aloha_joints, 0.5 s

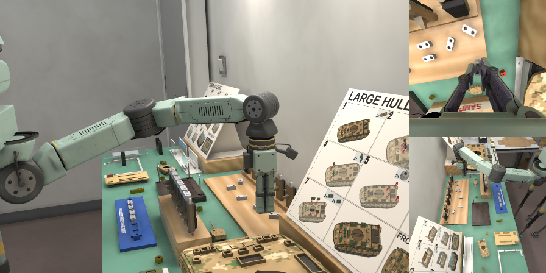R joints -19 108 92 69 73 95 -38, 818 -177 886, 1 0 -100, -21 -98 0, 14. Torso joints 566. Base. Camera 459 -1035 1275, 24 95 -22, 96 -26 -6
[-0.329, 1.876, 1.600, 1.200, 1.279, 1.651, -0.670, 0.11, 0.566, 0.000, 0.000, 0.000]

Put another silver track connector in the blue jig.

[-0.557, 1.984, 1.402, 1.493, 1.163, 1.753, -0.425, 0.00, 0.566, 0.000, 0.000, 0.000]
